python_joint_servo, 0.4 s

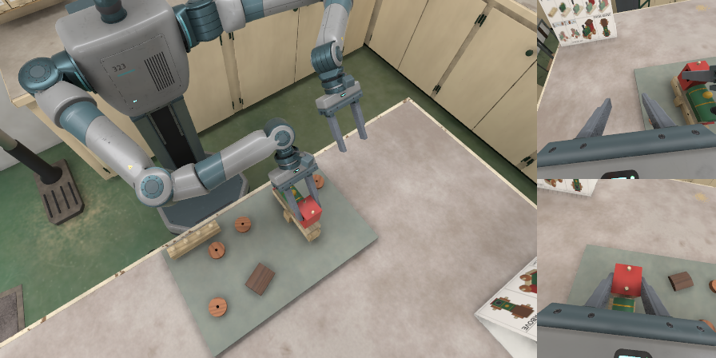R joints 75 -11 -74 75 -146 97 75, 704 202 156, 59 0 -81, 1 -100 0, 56. L joints 109 77 -108 125 60 -62 -123, 618 430 223, 66 0 -75, 0 -100 0, 71. Torso joints 802. Base. Camera 937 -65 1008, -40 24 -88, 55 83 -3
right.servo_j([1.302, -0.200, -1.288, 1.316, -2.552, 1.684, 1.311])
right.gripper.move(0.056)
left.servo_j([1.910, 1.351, -1.893, 2.190, 1.043, -1.079, -2.153])
left.gripper.move(0.071)
torso.move(0.802)
base.move(0.000, 0.000, 0.000)

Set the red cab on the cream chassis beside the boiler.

right.servo_j([1.322, -0.187, -1.358, 1.310, -2.506, 1.636, 1.359])
right.gripper.move(0.046)
left.servo_j([1.910, 1.351, -1.893, 2.189, 1.043, -1.078, -2.154])
